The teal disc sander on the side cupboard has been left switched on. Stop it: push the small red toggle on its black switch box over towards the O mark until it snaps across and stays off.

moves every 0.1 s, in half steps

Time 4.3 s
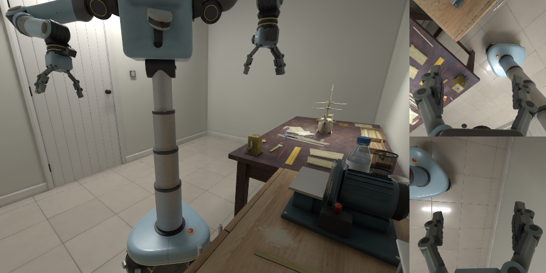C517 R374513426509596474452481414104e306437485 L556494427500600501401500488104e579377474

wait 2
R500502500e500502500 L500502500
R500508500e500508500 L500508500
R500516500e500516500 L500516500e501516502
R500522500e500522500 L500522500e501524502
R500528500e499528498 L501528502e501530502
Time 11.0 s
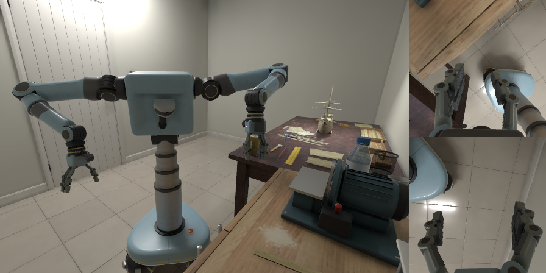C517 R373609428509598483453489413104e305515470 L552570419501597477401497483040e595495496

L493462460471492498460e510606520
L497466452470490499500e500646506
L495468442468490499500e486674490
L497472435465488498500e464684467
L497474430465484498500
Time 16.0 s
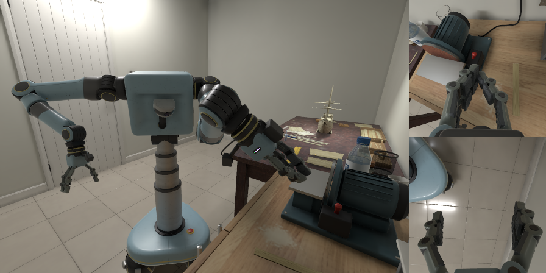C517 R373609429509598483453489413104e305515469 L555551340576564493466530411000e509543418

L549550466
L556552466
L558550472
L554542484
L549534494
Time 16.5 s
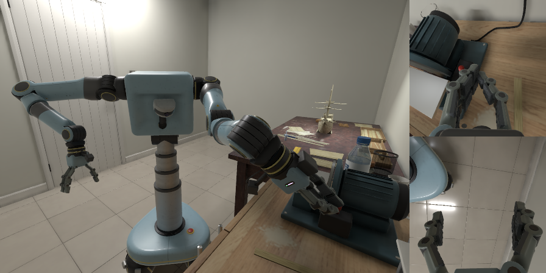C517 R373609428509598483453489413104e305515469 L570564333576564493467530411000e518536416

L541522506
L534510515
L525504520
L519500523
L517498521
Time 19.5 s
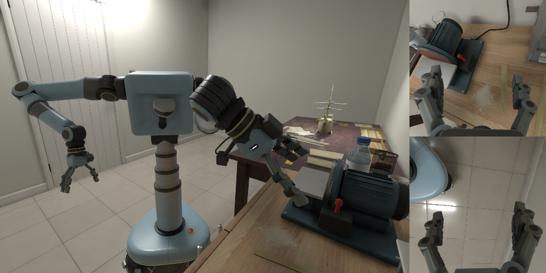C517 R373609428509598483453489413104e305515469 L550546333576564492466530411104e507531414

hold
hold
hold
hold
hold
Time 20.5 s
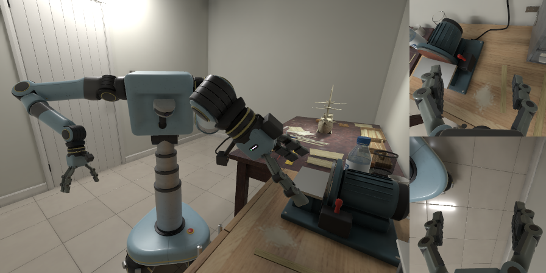C517 R373609428509598483453489413104e305515469 L550546333576564492466530411104e507531414

hold
hold
hold
hold
hold
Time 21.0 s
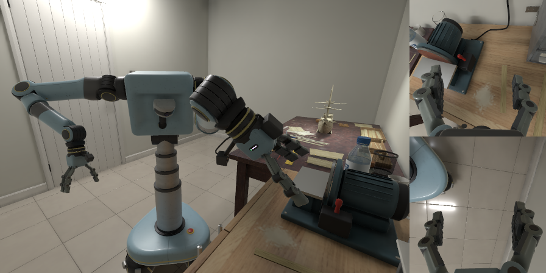C517 R373609428509598483453489413104e305515469 L550546333576564492466530411104e507531414

hold
hold
hold
hold
hold
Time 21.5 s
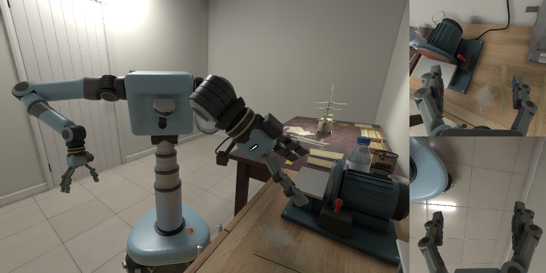C517 R373609428509598483453489413104e305515469 L550546333576564492465530411104e507531414

hold
hold
hold
hold
hold
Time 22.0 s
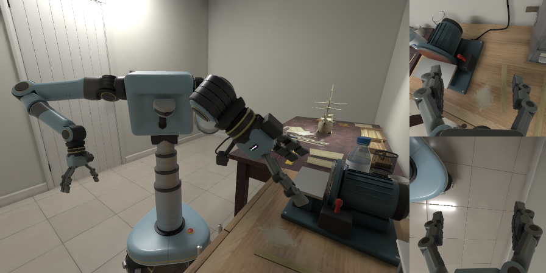C517 R373609428509598483453489413104e305515469 L550546333576564492465530411104e507531414

hold
hold
hold
hold
hold
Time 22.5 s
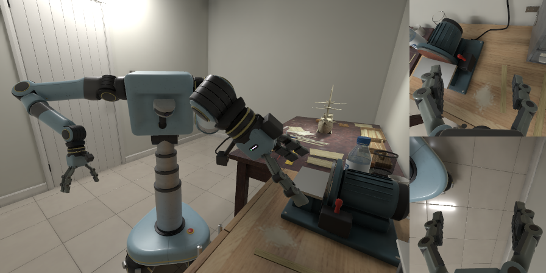C517 R373609428509598483453489413104e305515469 L550546333576564492465530411104e507531414

hold
hold
hold
hold
hold
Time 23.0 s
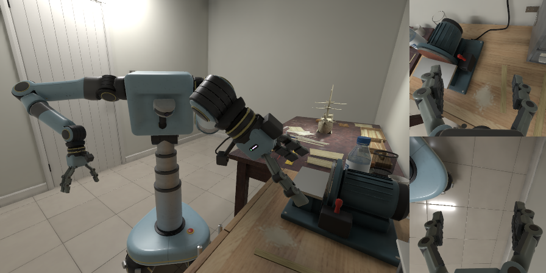C517 R373609428509598483453489413104e305515469 L550546333576564492465530411104e507531414

hold
hold
hold
hold
hold
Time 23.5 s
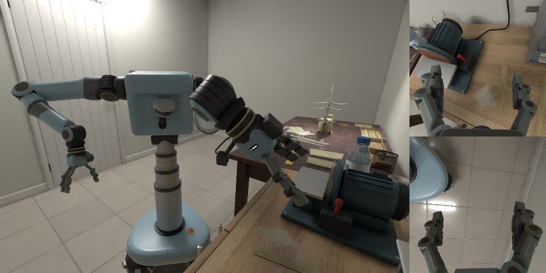C517 R373609428509598483453489413104e305515469 L550546333576564492465530411104e507531414

done
